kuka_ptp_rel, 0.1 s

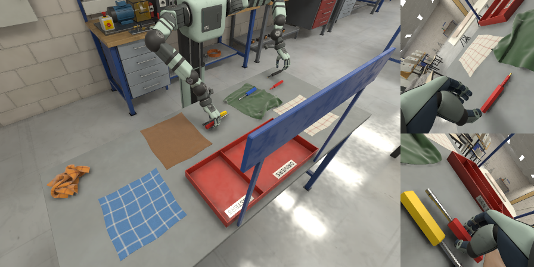R joints 93 51 46 96 16 22 -62, 532 -278 22, 0 0 -100, 99 15 0, 15, tips 13 23 104, 18 51 105, 3 51 105, -10 54 102. L joints 122 74 34 123 35 31 -54, 444 331 112, 0 0 -100, -100 -4 0, 30, tips 13 -18 105, 17 -60 105, 4 -61 105, -11 -61 102. Torso joints 838. Base. Camera 1146 -794 770, -57 39 -72, 58 82 -1

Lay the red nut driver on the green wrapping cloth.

R: PTP_REL {A1 0.75, A2 0.22, A3 0.05, A4 0.47, A5 0.71, A6 -0.09, A7 0.26}
R: GRIP(0.5)
L: GRIP(29.9)
